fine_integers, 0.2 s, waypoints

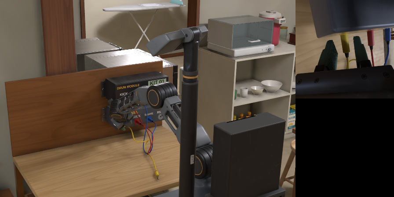R 711 5 119, 55 -48 -68, 0 -82 58, 34. Base. Camera -1196 965 987, 82 -47 -33, -49 -87 0
71076,456,11932,24339,2289,7339,3415,0,0,0

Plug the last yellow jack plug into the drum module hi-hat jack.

69855,1466,12702,24562,2687,7310,3415,0,0,0
